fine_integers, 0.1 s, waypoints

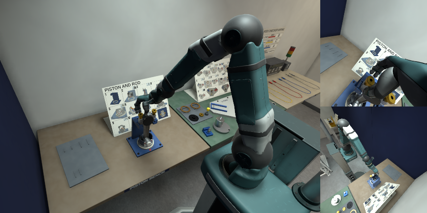R 185 -482 251, 13 0 -99, 3 -100 0, 41, tips 15 18 124, 25 74 125, 7 74 125. Base. Camera 532 138 856, -47 -64 -61, -84 53 10
18518,-48178,25073,31336,547,2107,4061,1456,1850,12446,2455,7407,12531,676,7414,12479,0,0,0

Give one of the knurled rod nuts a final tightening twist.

18471,-48154,25860,31343,566,2126,4015,1498,1903,12451,2451,7412,12528,725,7424,12472,0,-1,0
